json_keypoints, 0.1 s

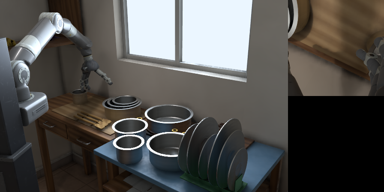R 761 -63 145, -2 -19 -98, 13 97 -19, 147, tips 0 -113 163, 30 91 177, 0 57 178, -30 89 177. Base. Camera -953 -818 721, 91 23 -34, 23 -97 -4
{"arm": {"points": [762.9, -40.3, 263.0, 750.1, -144.5, 161.4, 771.5, 17.6, 129.1], "thumb": [0.0, -112.9, 163.1], "index": [30.3, 90.5, 177.4], "middle": [0.0, 57.1, 177.7], "ring": [-30.3, 88.5, 176.9]}, "base": [0.0, 0.0, 0.000]}

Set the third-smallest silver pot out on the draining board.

{"arm": {"points": [739.9, -92.9, 264.3, 719.4, -193.0, 160.0, 755.2, -32.8, 132.1], "thumb": [0.0, -112.1, 163.8], "index": [30.3, 90.5, 177.8], "middle": [0.0, 57.3, 177.8], "ring": [-30.3, 88.2, 176.7]}}
